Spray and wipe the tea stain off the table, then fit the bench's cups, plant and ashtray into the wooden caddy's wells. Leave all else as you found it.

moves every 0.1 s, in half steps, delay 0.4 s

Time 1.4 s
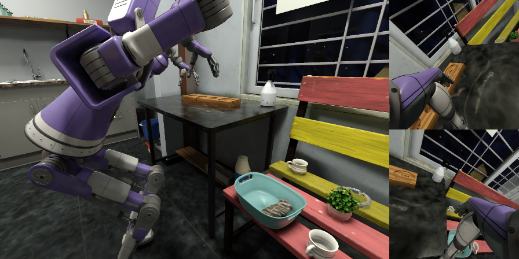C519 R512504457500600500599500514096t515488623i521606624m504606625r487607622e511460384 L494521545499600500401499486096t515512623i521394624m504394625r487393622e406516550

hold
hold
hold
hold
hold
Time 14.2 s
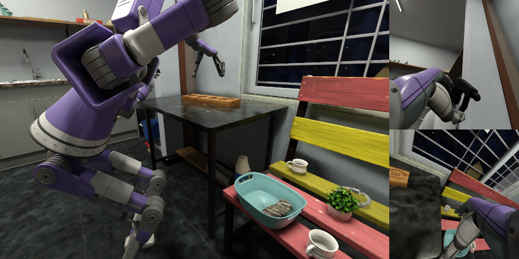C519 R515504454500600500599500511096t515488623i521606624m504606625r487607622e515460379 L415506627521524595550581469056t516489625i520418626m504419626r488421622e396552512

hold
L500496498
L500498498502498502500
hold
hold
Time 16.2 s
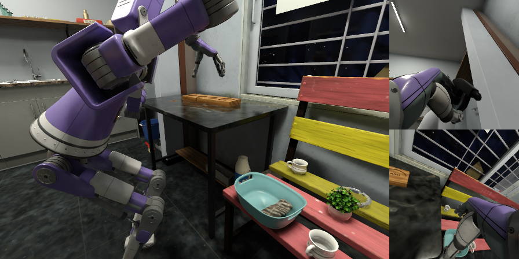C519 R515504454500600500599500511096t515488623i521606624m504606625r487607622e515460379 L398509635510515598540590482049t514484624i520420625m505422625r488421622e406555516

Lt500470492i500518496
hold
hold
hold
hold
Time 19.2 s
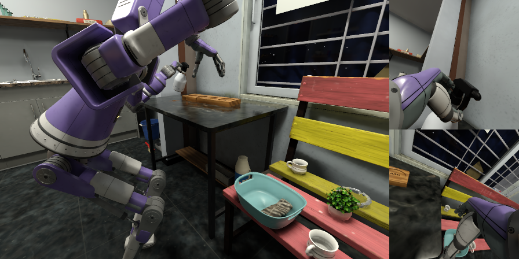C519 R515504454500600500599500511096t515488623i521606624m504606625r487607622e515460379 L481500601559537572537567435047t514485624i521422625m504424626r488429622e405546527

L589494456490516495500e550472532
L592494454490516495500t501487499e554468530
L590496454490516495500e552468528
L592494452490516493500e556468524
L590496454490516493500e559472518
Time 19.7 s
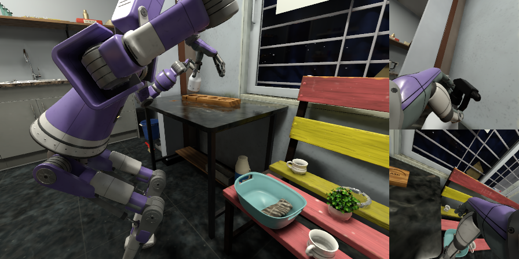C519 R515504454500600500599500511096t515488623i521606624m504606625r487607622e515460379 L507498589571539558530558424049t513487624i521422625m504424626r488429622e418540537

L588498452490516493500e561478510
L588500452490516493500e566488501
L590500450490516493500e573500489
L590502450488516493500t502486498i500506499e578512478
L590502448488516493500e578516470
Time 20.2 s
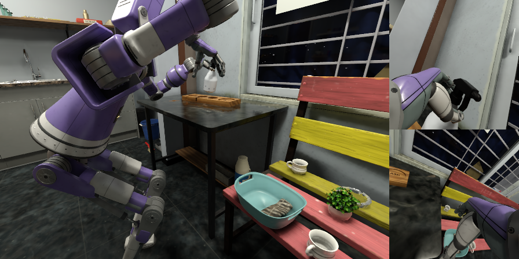C519 R515504454500600500599500511096t515488623i521606624m504606625r487607622e514460379 L533497576581540543522548415049t514487625i521422625m504424626r488429622e434532544

L592500446490516493500e577514465
L592500446492516493500e575510461
L588502448490516493500e569508459
L590504448490516493500e569506455
L592508448490514493500e566502453
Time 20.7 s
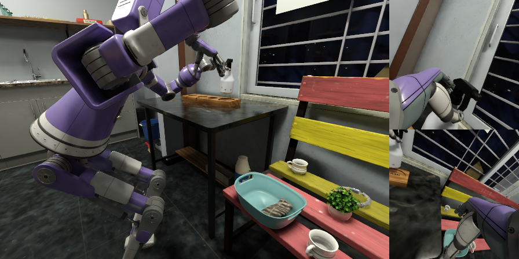C519 R515504454500600500599500511096t515488623i521606624m504606625r487607622e514460379 L558498563588538527512538408049t514487624i521422625m504424626r488429622e455532540

L592514450492512495500e562498450
L590520454494510496500e558496450
L587530456496506496500e556496446
L587540458498504498500t503486499e554494442
L585544460e552488440
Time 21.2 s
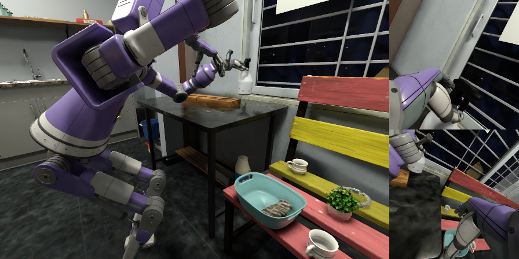C519 R515504454500600500599500511096t515488623i521606624m504606625r487607622e514460379 L583500548593535512501529404050t514487624i521421625m504423626r488429622e475533529

L579544464e548482441
L558536470e537484453
L535528480e522490470
L517526491e509498483
L506524496e501504492
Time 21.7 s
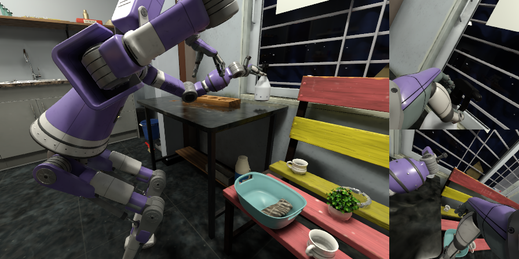C519 R515504454500600500599500511096t515488623i521606624m504606625r487607622e514460379 L607509538594534507498527404050t514488625i521421625m504423626r488429622e491530514

L500514498e498506498
Le498504500
hold
hold
L500504502498500498500t501493500i500503500m500503500
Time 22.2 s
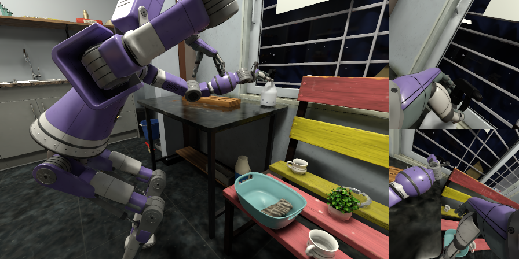C519 R515504454500600500599500511096t515488623i521606624m504606625r487607622e514460379 L614516534594533507497527404050t515487625i521421625m504423626r488429622e496528507

Lt499500500i499500500m500501500
Lt500501500i500499500m500499500r500499500
Lt499499500i500499500m500499500r500498500
Lt498498500i500499500m500499500r500497500
Lt498498500i500499500m500499500r500496500
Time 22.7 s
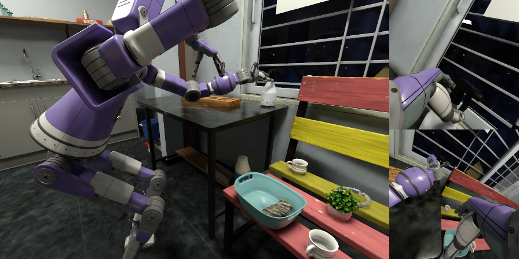C519 R515504454500600500599500511096t515488623i521606624m504606625r487607622e515460379 L614516534594533507498527404052t516489625i522420625m504423626r488429622e496529507

Lt498500500i500495500m500493500r500490500
Lt498499500i500494500m500493499r500487500
L502500500498500500500t498503500i500493500m500491499r500486500
L500500498494500502500t498509500i499490500m500490500r500486500
L500500496490500501500t498513499i499490500m500489500r500487500
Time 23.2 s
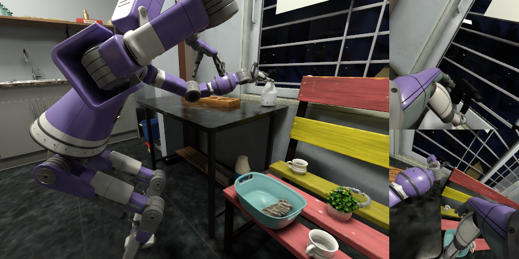C519 R515504454500600500599500511096t515488623i521606624m504606625r487607622e515460379 L614516534594533507498527404061t517494625i522417625m504419626r488425622e496529507

L500500494488500499500t500508500m500493500
L500502496488500499500t501502500
L500502496488500501500
L484502497490500501500
L452500499
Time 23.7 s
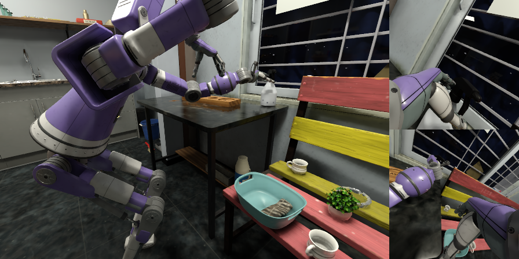C519 R515504454500600500599500511096t515488623i521606624m504606625r487607622e515460379 L614517534594533505498521402087t514505624i521403626m504403626r488403622e496529506

L424498501500500500500e445550542
L408496501502502500500e432550551
L404492503506508502500e424540557
L401484507514514507500e417524568
L411476512519520509500e418504574
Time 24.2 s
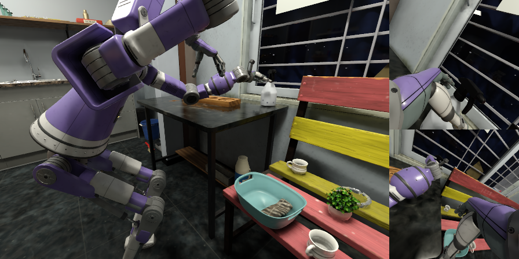C519 R515504454500600500599500511096t515488623i521606624m504606625r487607622e515460379 L607517533594534502498513401088t515505625i521402626m504402625r488401622e494532508

L421472514521524510500e420486578
L427472513521526512500e418470578
L427472513523528512500e412456578
L425472515523528512500e406446575
L425476515523526512500e401432571
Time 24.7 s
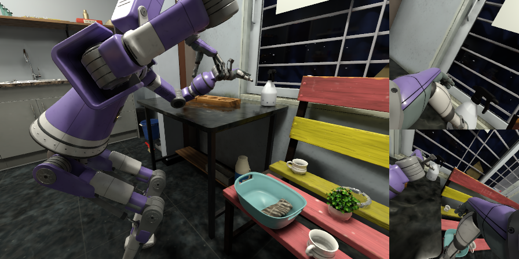C519 R515504454500600500599500512096t515488623i521606624m504606625r487607622e515460379 L582513534592539496486524404088t515505625i521402626m504402625r488401622e473541524

L429478515523526510500
L433480513521524510500
L437484510517522511500e418438526
L437484508519524511500e429480507
L435484511519524509500
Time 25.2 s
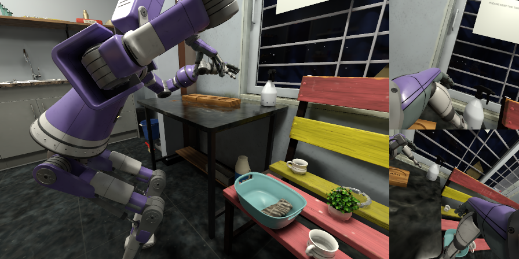C519 R515504454500600500599500512096t515488623i521606624m504606625r487607622e515460379 L561507537585550484460540418088t515505625i521402626m504402625r488401622e449528544

L431482515521524510500
L429482515523524512500
L427482515523524512500
L427482515521526512500
L425482515521526512500
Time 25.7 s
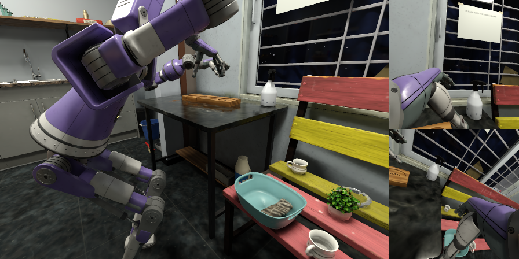C519 R515504454500600500599500511096t515488623i521606624m504606625r487607622e515460379 L543503539575562476439549438088t515505625i521402626m504402625r488401622e426517550

L425482515523526512500
L425482513523526512500
L423482513523528512500
L425482513523526512500
L425484515523526514500
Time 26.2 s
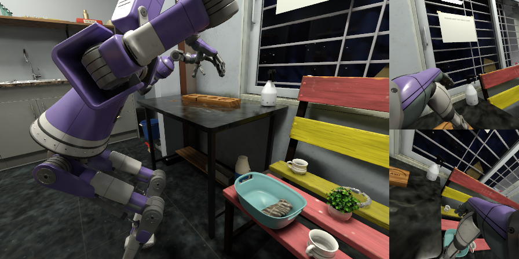C519 R515504454500600500599500511096t515488623i521606624m504606625r487607622e515460379 L522498542562574475422553465088t515505625i521402626m504402625r488401622e416522546

L427490513521526514500
L427496513521526514500
L429506513521526514500e488496499
L429514511521526512500e484494497
L439518510519522511500
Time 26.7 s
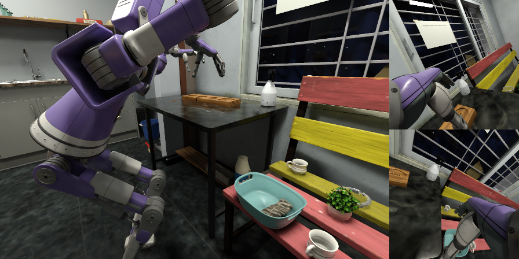C519 R515504454500600500599500511096t515488623i521606624m504606625r487607622e515460379 L501494545547585479412548498088t515505625i521402626m504402625r488401622e414523545

L449520508517518511500
L471514506510510507500
L490506503
hold
hold
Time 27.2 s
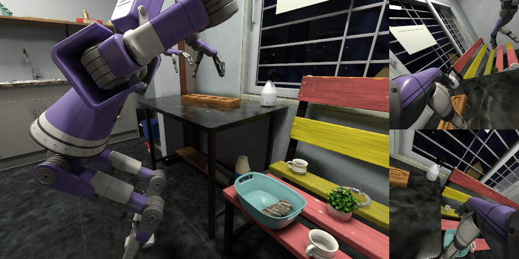C519 R515504454500600500599500511096t515488623i521606624m504606625r487607622e515460379 L482496548535593487411537526088t515505625i521402626m504402625r488401622e411522545

hold
hold
hold
L502502502
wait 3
R524504476500510500500t500505501i500495501m500495500r500495500
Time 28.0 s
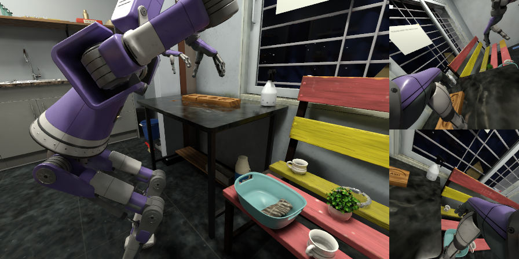C519 R515504454500600500599500511096t515488623i521606624m504606625r487607622e515460379 L480498549533594489411534530088t515505625i521402626m504402625r488401622e411523544

R547510453500518500500t500510501i500490501m500489500r500489500
R559524438500524500500t500511501i500488501m500488500r500488500
R565540432500530500500t500512500i500489500m500488500r500488500
R565556434500530500500t500505501i500498500m500499500r500495500
R560564440500528500500t500517500i500491500m500496500r500496500
R558566442500528500500t500502500i500497500m500497500r500498500
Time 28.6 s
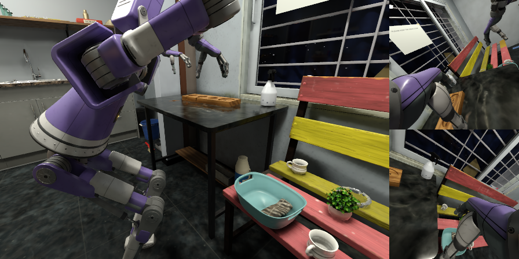C519 R520505449500600500600500505092t515493624i521600625m504601625r488601622e515461375 L480498549533594489411535530088t515505625i521402626m504402625r488401622e411523544

R558566442498530500500t500511499i500494500m500495499
R558566440498530498500t500495500i500502500m500498500
R558568440500530498500
R556566442500528500500t500494500
R558566442500528500500
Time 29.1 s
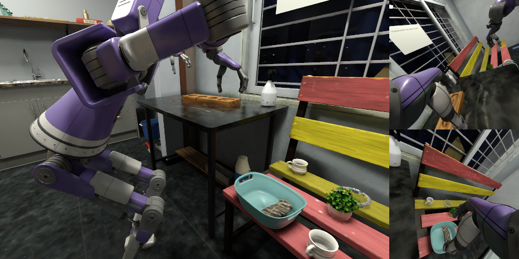C519 R537520432499600500597501478063t515511625i521586626m504590625r488590622e517472361 L480498549533594489411535530088t515505625i521402626m504402625r488401622e411523544

R560566440500528498500
R558566440500528498500
R556566442500530500500
R556564444500528500500
R550558449498524498500
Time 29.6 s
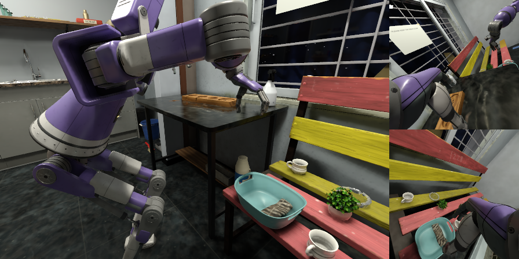C519 R553538415499600500588501452067t515506625i521588626m504589625r488589622e517483354 L480498549533594489411535530088t515505625i521402626m504402625r488401622e411523544

R539546461500520498500
R524526478500512498500
R509508493
hold
hold
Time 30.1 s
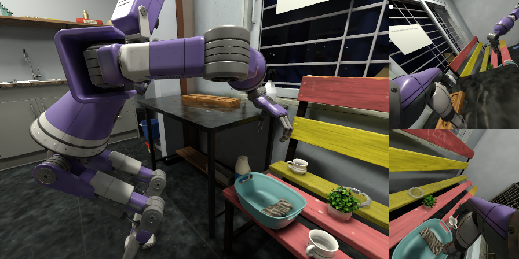C519 R569556400499600500572500431068t515506625i521588626m504589625r488589622e517493351 L480498549533594489411534530088t515505625i521402626m504402625r488401622e411523544

hold
hold
R498498502
hold
hold
hold
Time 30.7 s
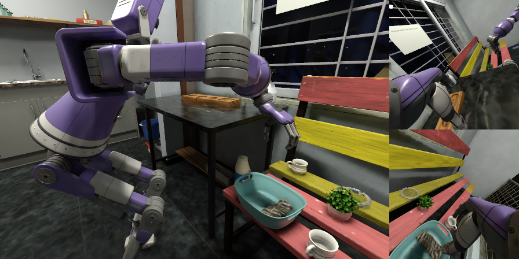C519 R572559397500600500568500427068t515506625i521588626m504589625r488589622e517495352 L480498549533594489411534530088t515505625i521402626m504402625r488401622e411523544

R500506500500500502500e502504500 L500506500e506508500
R500522500e504530498 L500520500500500502500e520528501
R502538500e504556494 L502534500e530546502
R502544500e505566492 L502542500e530554500
R500538500e505562492 L500540500e526552500
R498526500e505550492 L498528500e526540504
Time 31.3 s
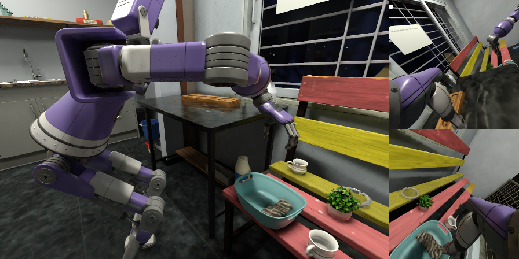C519 R572560397500600500568500427068t515506625i521588626m504589625r488589622e517495352 L480499549533594489411534530088t515505625i521402626m504402625r488401622e411524544

Re502530494 Le520522503
R500498500 L498500500500500498500
hold
hold
hold
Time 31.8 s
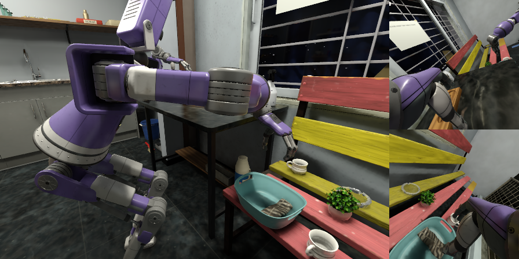C519 R572570397499600500568500427068t515506625i521588626m504589625r488589622e519511350 L480508549532594489411534530088t515505625i521402626m504402625r488401622e419537545

R502536494t500501500i500499500m500499500r500499500
R505572488t500504500
R507594484500500498500t500501500
R507604482t500504500i500498500m500498500
R505604482t500498500i500499500m500499500
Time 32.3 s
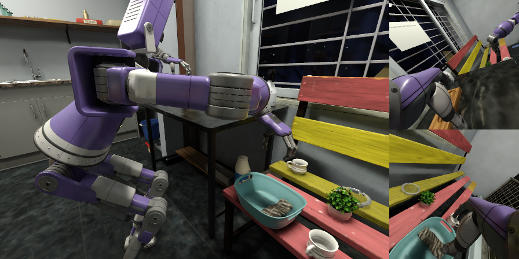C519 R572570397499600500568500427068t515506625i521588626m504589625r488589622e519512350 L480508549533594489411535530088t515505625i521402626m504402625r488401622e420538545

R505606482500498500500
R507606482i500501500m500501500
R507606482
R505594488
R503578492500500498500
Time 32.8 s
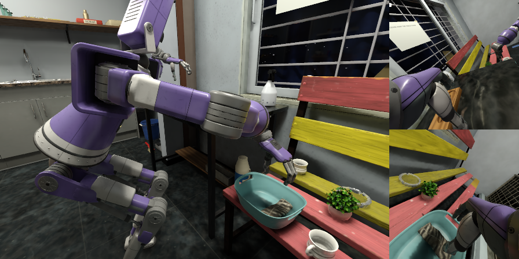C519 R574594393500600500568500427063t515509625i521586626m504587625r488588622e517523351 L480508549533594489411535530088t515505625i521402626m504402625r488401622e420538545

R500568496
R500558500
R500538500
hold
hold
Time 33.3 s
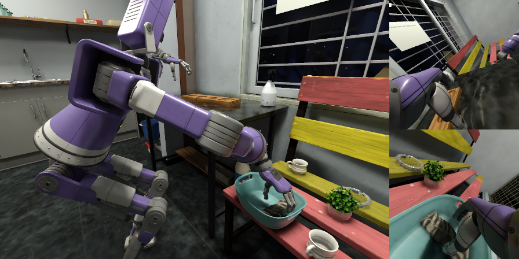C519 R575621389500600500569500427066t515506625i521587626m504587625r488588622e515536357 L480508549533594489411535530088t515505625i521402626m504402625r488401622e420538545

Rt500502500i500498500m500497500r500497500
Rt500504500i500496500m500495500r500495500
Rm500495500r500495500
Rt500504500i500496500m500495500r500495500
Rt500504500i500496500m500495500r500495500
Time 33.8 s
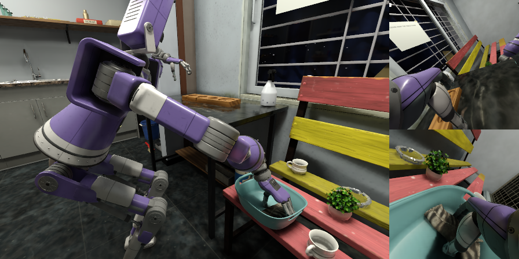C519 R575629389500600500569500427066t515506625i521587626m504587625r488588622e514541361 L480508549533594489411535530088t515505625i521402626m504402625r488401622e420538545

Ri500495500m500495500r500495500
Rt500504500i500495500m500495500r500495500
Rt500504500i500495500m500495500r500495500
Rt500504500i500494500m500495500r500495500
Rt500504500i500494500m500495500r500495500
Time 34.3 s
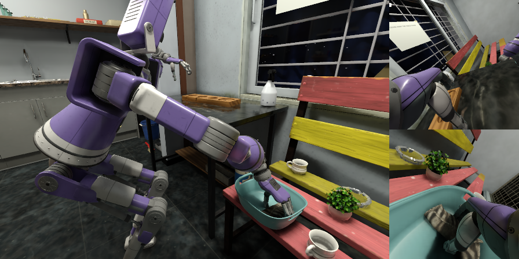C519 R575629389500600500569500427053t515512625i521581626m504579625r488580622e514541360 L480508549533594489411535530088t515505625i521402626m504402625r488401622e420538545

Rt500504500i500494500m500495500r500495500
Rt500505500i500494500m500495500r500495500
Rt500505500i500494500m500495500r500495500
Rt500505500i500494500m500495500r500495500
Rt500506500i500494500m500495500r500495500
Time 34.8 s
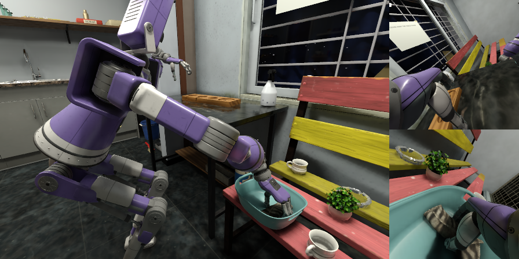C519 R575629389500600500569500427040t515517625i521572626m504572625r488572622e514541360 L480508549533594489411535530088t515505625i521402626m504402625r488401622e420538545

Rt500506500i500494500m500495500r500495500
Rt500506500i500493500m500495500r500495500
Rt500506500i500493500m500495500r500495500
Rt500506500i500493500m500495500r500495500
Rt500506500i500493500m500494500r500495500
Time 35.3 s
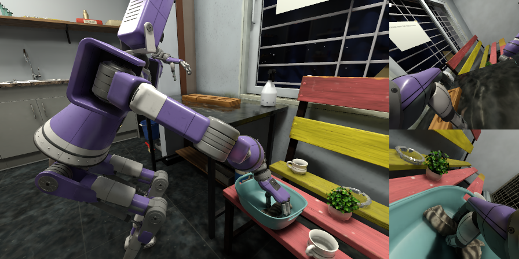C519 R575629389500600500569500427024t515525625i521563626m504564625r488565622e514541360 L480508549533594489411535530088t515505625i521402626m504402625r488401622e420538545

Rt500507500i500493499m500494500r500494500
Rt500507499i500492498m500494499r500494500
Rt499508499m500494499r500494500
Rt499508499m500494500r500494500
Rt500503499r500495500
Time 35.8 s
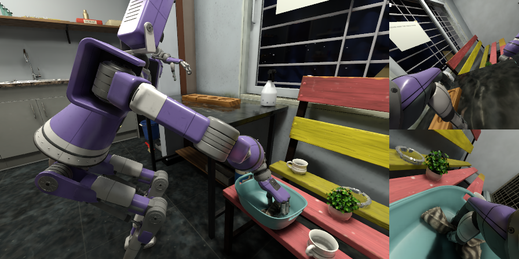C519 R575629389500600500569500427008t515532625i521554627m504556626r488557622e514541360 L480508549533594489411535530088t515505625i521402626m504402625r488401622e420538545

Rt500510497i499494498m500497498
Rt502521493i498488495m500494496
Rt503531487i498483492m501492495
Rt504534485i498481491m501491495
hold
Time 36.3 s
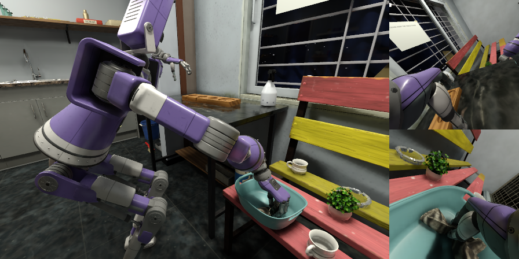C519 R575629389500600500569500427001t515534626i521550626m504550627r488548622e514540360 L480508549533594489411535530088t515505625i521402626m504402625r488401622e420538545

hold
hold
hold
hold
hold
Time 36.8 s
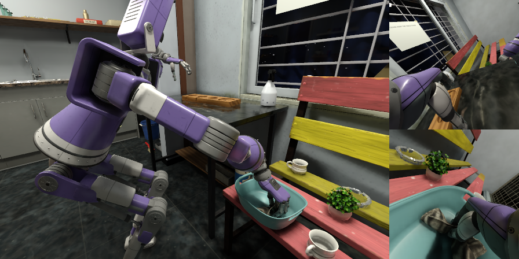C519 R575629389500600500569500427000t515537625i522551626m504550626r488547622e514540360 L480508549533594489411535530088t515505625i521402626m504402625r488401622e420538545

R500468500
R500432500
R500408500
R500396500
R500394500
R500392500
R502392500
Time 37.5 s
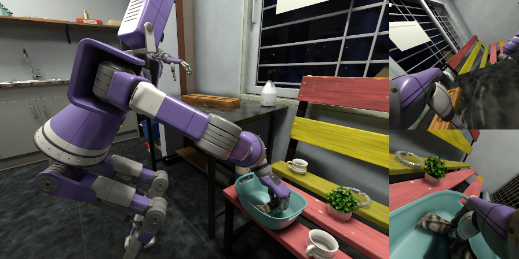C519 R575621389500600500569500427000t515537625i522551626m504550625r488547622e515537357 L480508549533594489411535530088t515505625i521402626m504402625r488401622e420538545

R502392500
R500392500
R500392500
R500394500
R500394500
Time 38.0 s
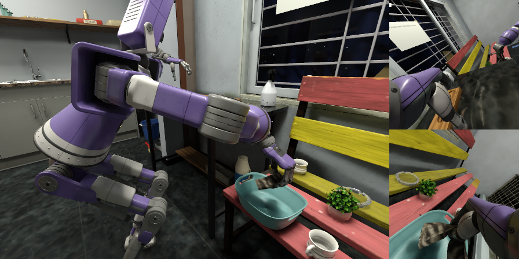C519 R575592389501600500569500427000t515537625i522551626m504550625r488547622e516522348 L480508549533594489411535530088t515505625i521402626m504402625r488401622e420538545

R500392500
R502392500
R500392500e502442506
R500394502e497426508
R500406500e494432506
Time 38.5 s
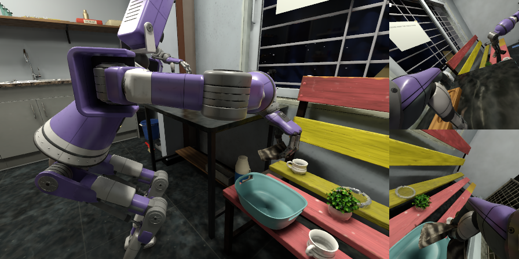C519 R575563389501600500569500428000t515537625i522551626m504550625r488547622e516509344 L480508549533594489411535530088t515505625i521402626m504402625r488401622e420538545

R500424500e494442506
R500458500e492462503
R502486500
hold
hold
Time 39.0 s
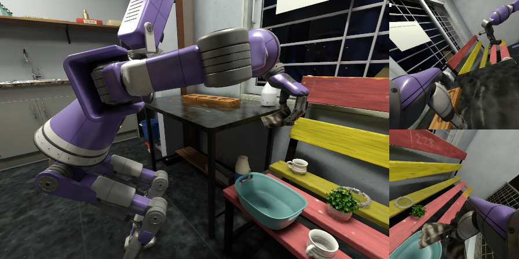C519 R575534389501600500569500428000t515537625i522551626m504550625r488547622e516492345 L480509549533594489411535530088t515505625i521402626m504402625r488401622e420538545

hold
B500502505
B501507514
B502513524
B503518535
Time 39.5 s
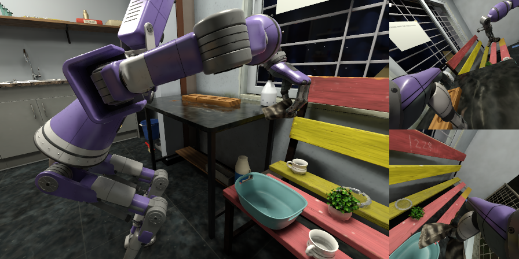C519 R575529389500600500569500427000t515537625i522551626m504550625r488547622e515487345 L480508549533594489411535530088t515505625i521402626m504402625r488401622e420538545

B504522544
B504526552
B505529558
B505533565
B505535570
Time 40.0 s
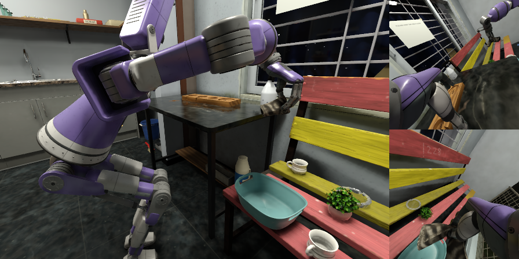C519 R577529405500600500574500432000t515537625i522551626m504550625r488547622e520487357 L471508558533594491409534523088t515505625i521402626m504402625r488401622e412538550

B505536571
B505536573
B505537574
B505535570
B505533565
